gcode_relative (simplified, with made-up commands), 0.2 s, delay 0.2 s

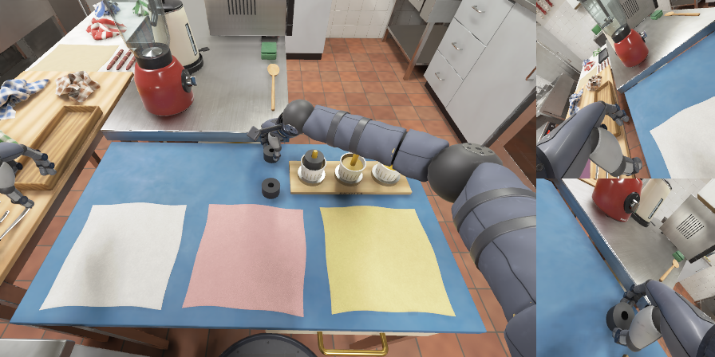R 659 -11 890, 0 0 -100, 91 42 0, 41, tips 15 19 124, 24 75 125, 6 76 125, -10 40 59, -21 39 53. L 433 470 1021, 0 0 -100, -100 -8 0, 66, tips 15 -6 125, 23 -87 125, 6 -88 126, -10 -40 66, -22 -39 60. Base. Head 0 52. Camera 125 0 1437, 62 0 -79, 0 -100 0

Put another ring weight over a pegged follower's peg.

T1 G91 G1 X-0.5 Y0.3 Z24.6 A0.0 B0.0 C0.0 S26.8
T1 M100 (little) -0.4 1.1 -1.1
T2 G91 G1 X0.0 Y0.0 Z0.0 A0.0 B0.0 C0.0 S66.2
